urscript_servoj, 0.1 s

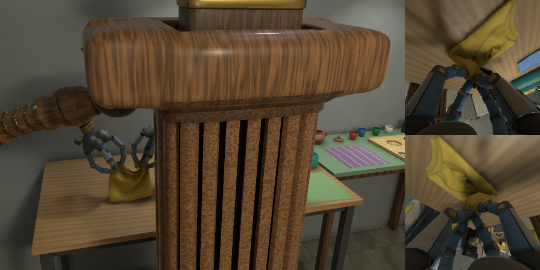R joints 28 73 -100 96 -93 57 71, 624 105 149, -8 47 -88, -99 6 13, 1, tips 0 -12 180, 30 0 179, 1 8 177, -30 0 179. L joints 65 70 -100 103 -86 71 38, 615 229 151, -8 -48 -88, 100 2 -10, 1, tips 0 11 179, 32 0 179, 1 -10 178, -32 0 179. Torso joints 410. Base. Camera -889 321 872, 89 -28 -37, -29 -96 3
servoj([0.4854, 1.2692, -1.7468, 1.6820, -1.6196, 1.0033, 1.2390]) # right
rq_move(253) # right
set_thumb([0.000, -0.012, 0.180]) # right
set_index([0.030, 0.000, 0.179]) # right
set_middle([0.001, 0.008, 0.177]) # right
set_ring([-0.030, 0.000, 0.179]) # right
servoj([1.1278, 1.2293, -1.7423, 1.7977, -1.4976, 1.2369, 0.6647]) # left
rq_move(254) # left
set_thumb([0.000, 0.011, 0.179]) # left
set_index([0.032, 0.000, 0.179]) # left
set_middle([0.001, -0.010, 0.178]) # left
set_ring([-0.032, 0.000, 0.179]) # left
set_torso([0.410])
set_base([0.000, 0.000, 0.0000])

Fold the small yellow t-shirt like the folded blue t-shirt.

servoj([0.4600, 1.2606, -1.7288, 1.5959, -1.5723, 1.0218, 1.2575]) # right
rq_move(255) # right
set_thumb([0.000, -0.010, 0.179]) # right
set_index([0.029, 0.000, 0.179]) # right
set_middle([0.000, 0.003, 0.174]) # right
servoj([1.0678, 1.2344, -1.7279, 1.7142, -1.4721, 1.2480, 0.7314]) # left
rq_move(255) # left
set_thumb([0.000, 0.008, 0.178]) # left
set_middle([0.000, -0.003, 0.174]) # left
set_ring([-0.032, 0.000, 0.178]) # left
set_base([0.000, 0.000, 0.0001])
